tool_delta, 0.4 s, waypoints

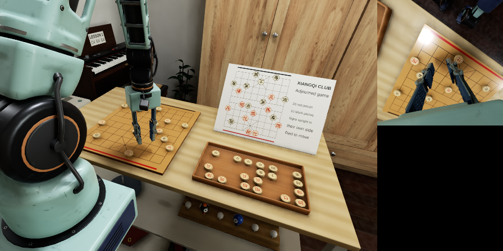R -124 445 587, -1 100 0, -88 -1 -47, 35. Base. Camera 1306, 3 55 83, 100 -6 0

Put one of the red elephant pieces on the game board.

R615403500501500511500 B500500500
